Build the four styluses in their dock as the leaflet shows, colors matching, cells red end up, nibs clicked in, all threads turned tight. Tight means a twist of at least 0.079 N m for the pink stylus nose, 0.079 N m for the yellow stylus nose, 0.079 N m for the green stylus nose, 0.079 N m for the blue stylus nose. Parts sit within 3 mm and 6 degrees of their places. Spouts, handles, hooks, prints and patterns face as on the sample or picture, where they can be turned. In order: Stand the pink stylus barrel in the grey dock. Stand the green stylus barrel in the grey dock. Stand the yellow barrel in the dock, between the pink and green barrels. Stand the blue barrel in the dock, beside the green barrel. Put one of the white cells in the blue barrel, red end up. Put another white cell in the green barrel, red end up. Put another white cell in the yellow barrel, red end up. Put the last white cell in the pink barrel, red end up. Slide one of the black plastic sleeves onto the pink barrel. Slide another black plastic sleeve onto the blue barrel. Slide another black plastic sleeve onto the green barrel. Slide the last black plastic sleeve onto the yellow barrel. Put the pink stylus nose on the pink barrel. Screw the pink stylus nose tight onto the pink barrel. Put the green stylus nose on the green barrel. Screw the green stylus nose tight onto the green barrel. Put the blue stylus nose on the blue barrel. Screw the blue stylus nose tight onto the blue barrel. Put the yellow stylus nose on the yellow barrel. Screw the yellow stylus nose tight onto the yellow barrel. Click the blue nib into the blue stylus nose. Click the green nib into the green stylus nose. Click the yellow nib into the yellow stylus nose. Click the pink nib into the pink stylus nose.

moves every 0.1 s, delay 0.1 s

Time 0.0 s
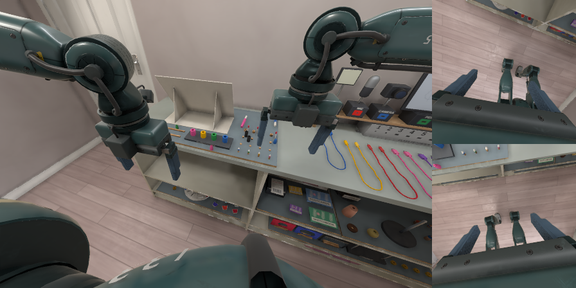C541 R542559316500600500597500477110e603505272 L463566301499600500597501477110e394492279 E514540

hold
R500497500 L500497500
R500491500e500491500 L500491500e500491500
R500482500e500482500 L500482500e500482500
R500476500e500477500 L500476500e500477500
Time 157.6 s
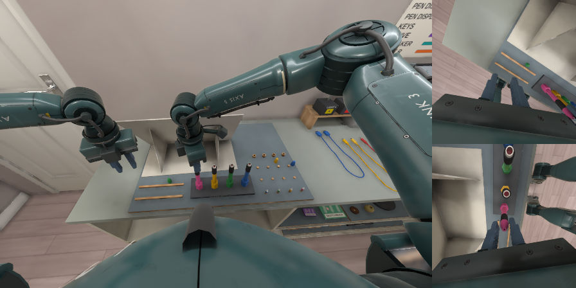C546 R483599320500600500554500416023e554519314 L431593313494600502591505541029e377520267 E496546

R500501500500445500500
R500500500500444500500e503507502
R500500500500444500500
R500500500500444500500
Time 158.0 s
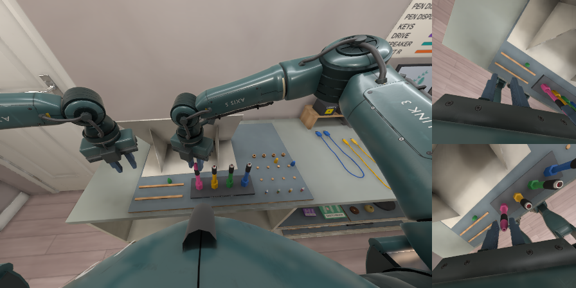C546 R483600320500600501596500473023e555522315 L431594313494600502591505541029e377521267 E496546

R500501500499444500500e502505501
R500500500499444500500
R500499500500444500500
R500500500500448500497
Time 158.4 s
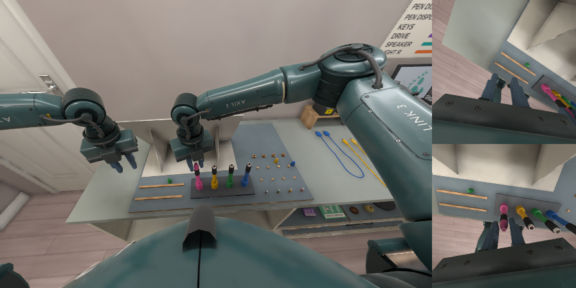C546 R483600320500600500579500562023e556526315 L431594313494600502591505541029e377521267 E496546

R500500500500463500500
hold
R500500500500515500497
R500501500500541500500e498494499
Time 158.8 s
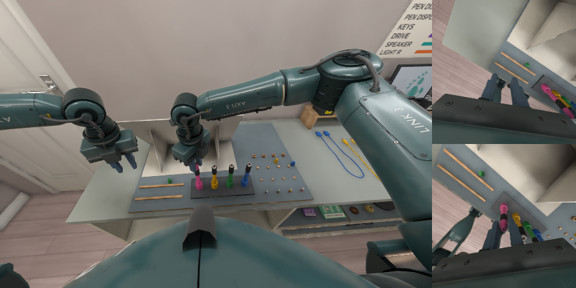C546 R483600320500600500557500582017e556527316 L431594313494600502591505541029e377521267 E496546

R500500500500553500497
R500500500500556500500
R500500500500556500500
R500500500500555500500e497491498
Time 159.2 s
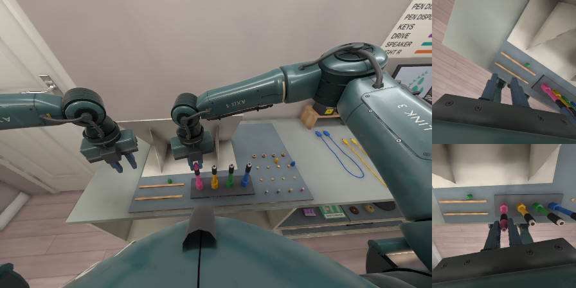C546 R483600320500600500598500518016e556525315 L431594313494600502591505541029e377521267 E496546

R500500500500555500500
R500500500500555500500
R500500500500555500500
R500500500500556500500
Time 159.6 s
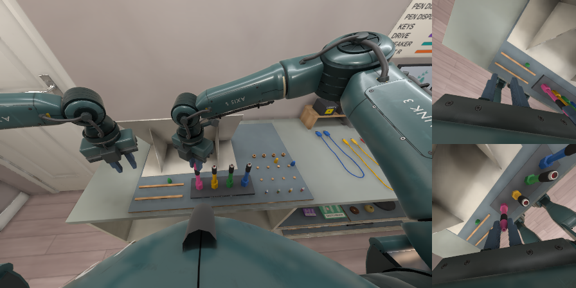C546 R483600320500600500574500432016e554521314 L431593313494600502591505541029e377520267 E496546

R500500500500556500500
R500500500500555500500e495490497
R500500500500556500500
R500500500500555499500
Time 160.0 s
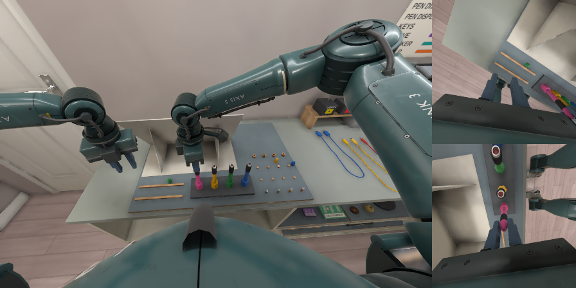C546 R483600320500600500500500400016e553517313 L431593313494600502591505541029e377520267 E496546

R500500500500556499500
R500500500500556500500
R500500500501555500500
R500500500500555500500e493486495
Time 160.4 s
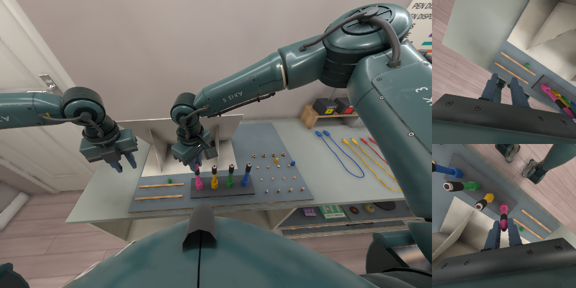C546 R483600320500600500426500433016e551513312 L431593313494600502591505541029e377520267 E496546

R500500500500555500500
R500500501500555500500
R500500500500556500500
R500500500500553500500
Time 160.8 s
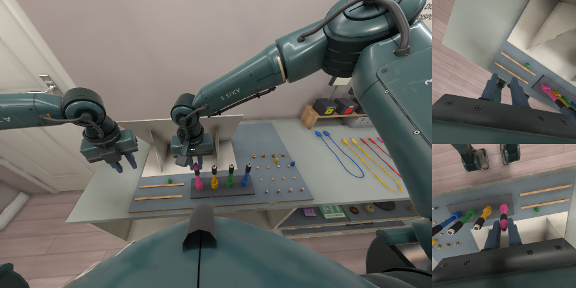C546 R483600320500600500400500498016e549509310 L431594313494600502591505541029e377521267 E496546

R500500500500537499500
R500500500500520499500
R500500500500508500500
hold
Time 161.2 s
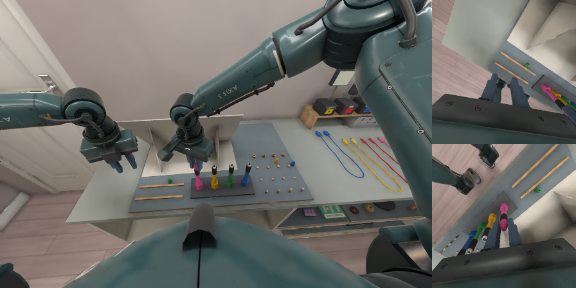C546 R483600320500600500410500544016e546505308 L431594313494600502591505541029e377521267 E496546

hold
R500500500500509500492
R500500500500519500492
R500500500500523500492
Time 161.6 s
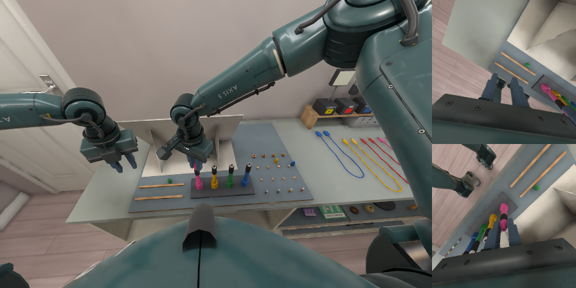C546 R483600320500600500415500552016e546505308 L431594313494600502591505541029e377521267 E496546

R500500501500524500500
R500500501500524500500
R500500500500522500500
R500500500501513500500
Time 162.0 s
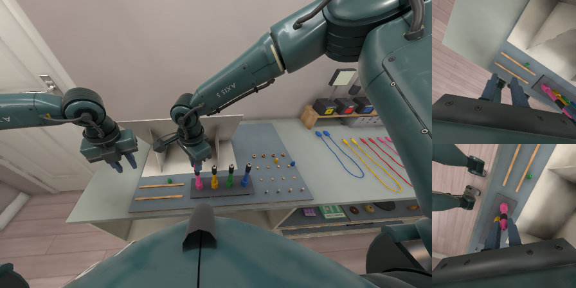C546 R483600320500600500438500578016e544503306 L431594313494600502591505541029e377521267 E496546

R499500500500505500500
R499500500500501500500
hold
R500500500500499500500
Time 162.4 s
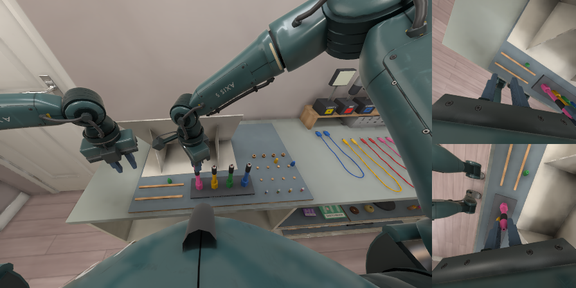C546 R483600320500600500444500583015e543501306 L431594313494600502591505541029e377521267 E496546

R500500500500491500500
R499500500500483500500
R499500500500481500500
R500500500500482500500
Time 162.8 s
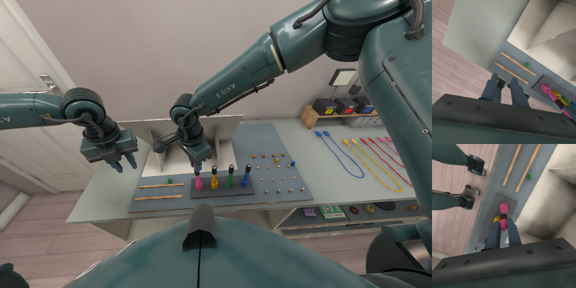C546 R483600320500600501431500573015e544502306 L431594313494600502591505541029e377521267 E496546

R500500500500486500500
R500500500500491500513
hold
hold
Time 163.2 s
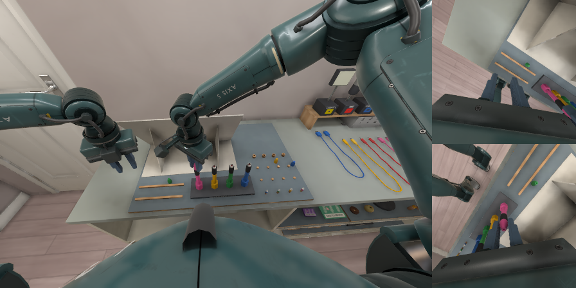C546 R483600320500600501419500559022e545504307 L431594313494600502591505541029e377521267 E496546

hold
R501499500 L501500501500501500495
R502490500500499500500 L507499504499503500500
R506479500 L514500508499506499500
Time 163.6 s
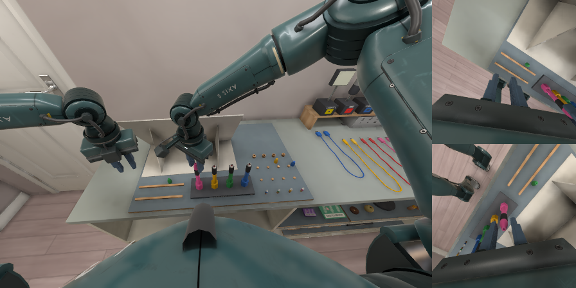C546 R484600320501600501419500559028e545504307 L431594314494600502592505540024e377521267 E496546

R518470501500497500500 L523509513499511498500
R529466502500494500500 L530521517499514498500
R539471502499492500500 L530531518499514498500
R545479502499491500500 L527536516499513498500
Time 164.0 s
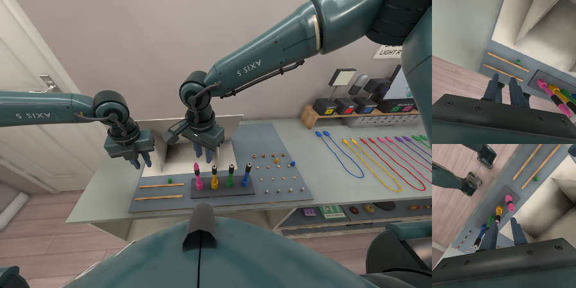C546 R495585320500600501415500552028e560496304 L443602321497600500598503522024e386523280 E496546

R548485503500490500500 L521540513499511498500e520516524
R549489503500489500500 L516541510500508499500
R551493503500489500500e547500484 L510538506500505499500
R551496502500490499500 L506532503500503499500
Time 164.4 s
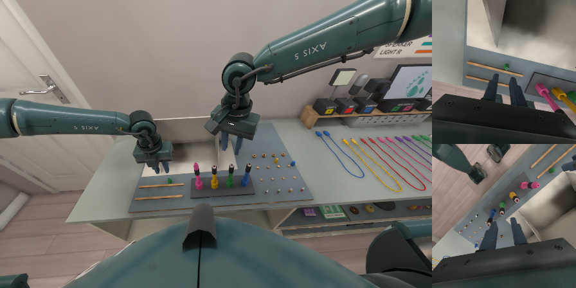C546 R514580322500600501408499540028e576495300 L450617325499600499600502510024e393529288 E496546

R550498502500490499500e548513484 L502524501
R550500502499490500500e551524484 L501516500
R551503503499490500500e550531482 L501508501
R550505503500489499500e546531479
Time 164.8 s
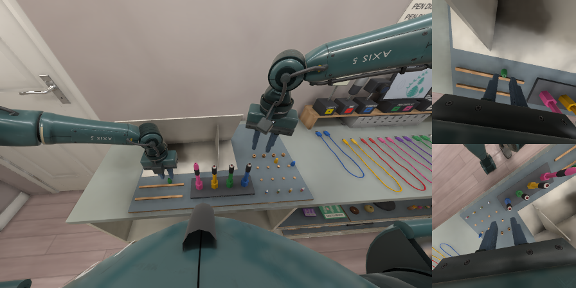C546 R539580323499600500403499523028e603504290 L451626326499600499600501508024e396535291 E496546

R550508503500489499500e541532477
R549510503500490500500e536529474
R541512502500492500500e527525477
R532512501500494499500e520525483
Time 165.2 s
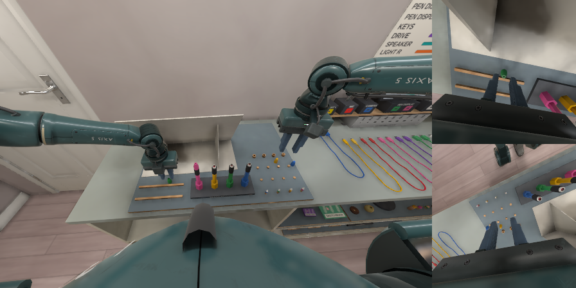C546 R559584324499600500400499509028e619516280 L451626326499600499600501508024e396535291 E496546

R521512501500496499500e512518490
R512511501500497500500
R505507501
hold
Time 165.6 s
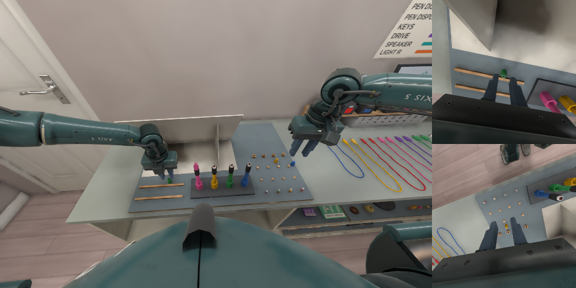C546 R566589324500600500400500504028e622522277 L451626326499600499600501508024e396535291 E496546

hold
hold
L500508500
L500516500
L499518500
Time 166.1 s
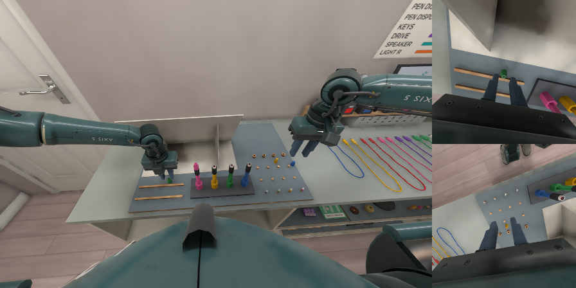C546 R566589325500600500400500504028e623522277 L451629326499600499600501508024e397537292 E496546

L500514500
L500510500
L500508500
hold
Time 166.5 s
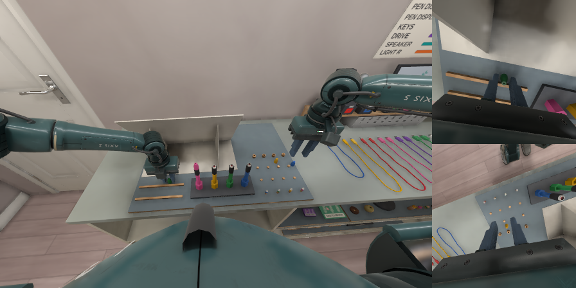C546 R566589325500600500400500504028e623522277 L451634326499600499600501508024e398539292 E496546

hold
L500500500500500500476
hold
hold
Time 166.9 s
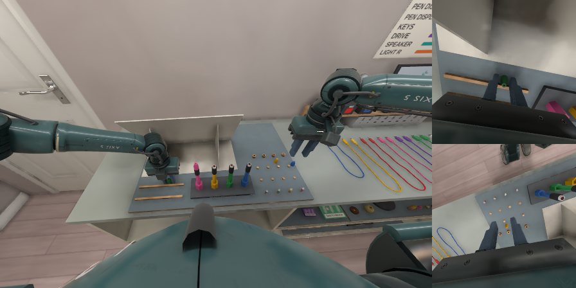C546 R566589325500600500400500504028e623522277 L451635326499600499600501508017e398540292 E496546

hold
L500498500
R501498501500496500500 L500492500
R502495502500492500500 L500484501
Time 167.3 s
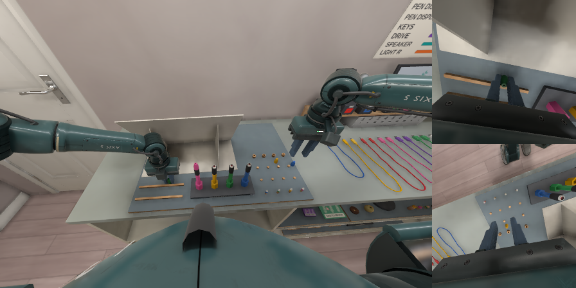C546 R566589325500600500400500504028e623522277 L451635326499600499600501508016e398540292 E496546

R503494503500487500500 L501474501501499500500
R504496504500483500500 L503465500500498500500
R504497505500482500500 L508457499500495500500e499475497
R504498505500481500500 L513452499500491500500
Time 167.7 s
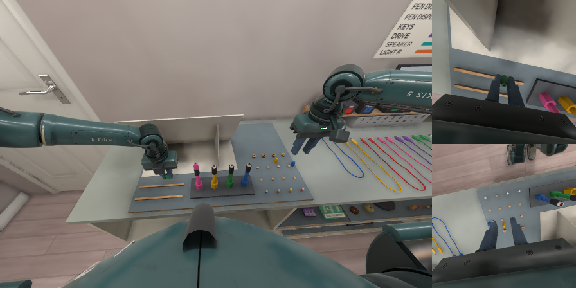C546 R567587326500600500401500486028e623522277 L452624326499600500600501509016e396534291 E496546

R504499504500481500500 L518451498499487500500
R504500504500481500500 L522454498499484500500
R504500504500481500500e500499500 L525462498500482500500
R504500505500481500500e500498500 L526467498500481500500
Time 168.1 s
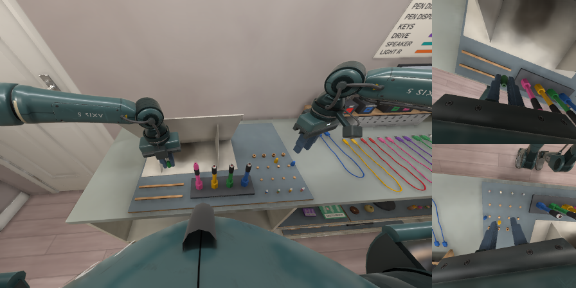C546 R569586328500600500409500459028e623522277 L459604325499600499596501527015e398523291 E496546

R504500505501482500500e500500500 L525473498500482500500
R504501505500482500500 L525477499500482500500
R505501505500481500500 L525481498500482500500
R504501504500481500500 L525483498500482500500
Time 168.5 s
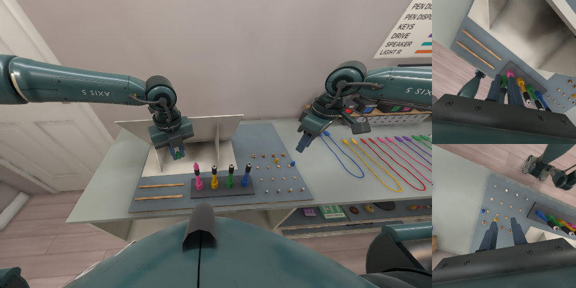C546 R571586330500600500426500432028e623523277 L471590324499600500583501555015e407515294 E496546

R504501504500481500500 L526485498500481499500e521487505
R504502505500482500500 L526487498500481499500
R504502505500482500500e499498501 L525490498500482500500
R504502505500481500500 L525491498500482500500
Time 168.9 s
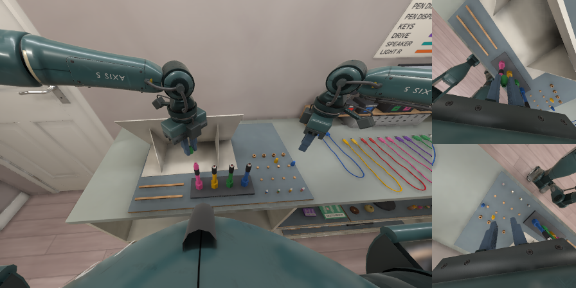C546 R572587332501600499448500415028e622523277 L482584323499600499564501576015e416510296 E496546

R504502504500481500500 L525493498500481500500
R504504504500481500500 L525495498500481500500
R505504505500481500500 L526497498500482500500
R505504505500482500500 L525499498500482499500
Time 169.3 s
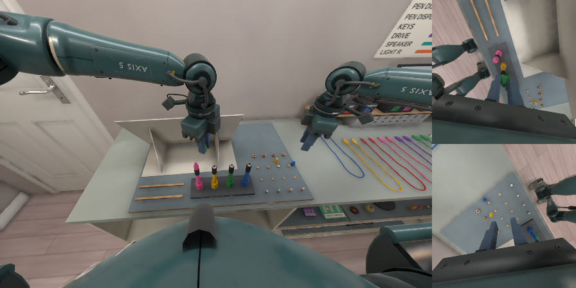C546 R574588334501600499471500404028e622523278 L492581323499600499544501590015e424508298 E496546

R504504504500482500500 L525501498500482499500
R504505504500481500500 L525504498500481500500
R504506505500481500500 L525510498500482500500
R504508505500482500500 L524515498500482500500
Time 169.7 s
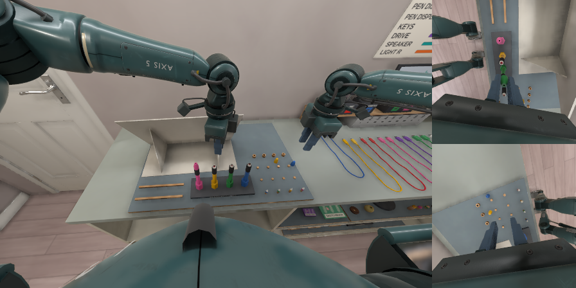C546 R576590336501600499502499400028e622525279 L504582322499600499514501599015e437508300 E496546

R503509504500484500500e499500501 L521520498500485500500e524505503
R503509503501487500500e499499501 L515524499500489500500
R502509502501491500500 L509522499501493500500
R501510501500495500500 L504517500
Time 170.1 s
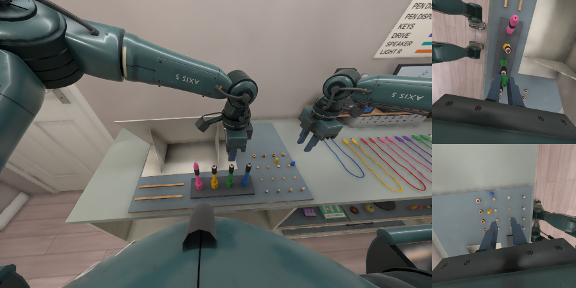C546 R578594338501600500525500403028e622525279 L512591321499600499494501600015e445511302 E496546

R500507501500497500500 L501510500500499500500
hold
hold
hold
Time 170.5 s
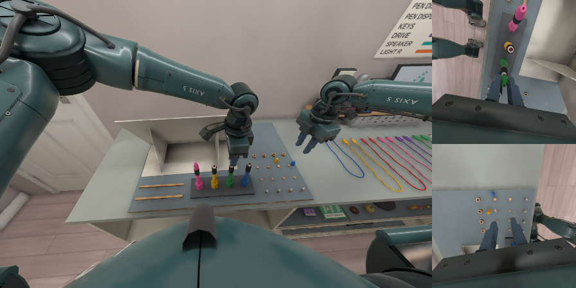C546 R578596338501600500528500404028e622526279 L513595321499600500492500600015e446512302 E496546

L500503500
L500507500
L500507500
L500505500
L500504500
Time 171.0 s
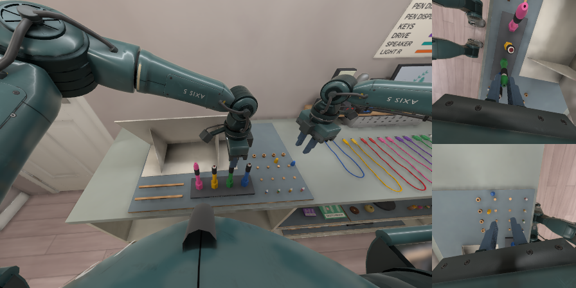C546 R578596338501600500528500404028e622526279 L513597321499600500492500600015e446513303 E496546

L500504500
L500504500
L500504500
hold
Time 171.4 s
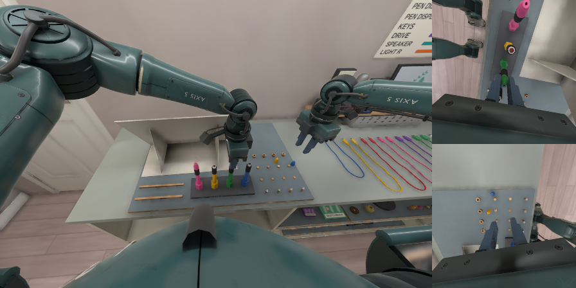C546 R578596338501600500528500404028e622526279 L513599321499600500492500600015e447514303 E496546

hold
hold
hold
L499501500500521500508
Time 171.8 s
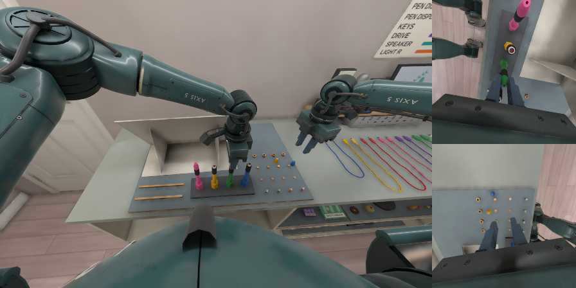C546 R578596338501600500528500404028e622526280 L513599321499600500492500600015e447514303 E496546

L499501500500543500500
R500500500 L499501500500551500500
L500501500500551500500e497509503
L500501500500552500500
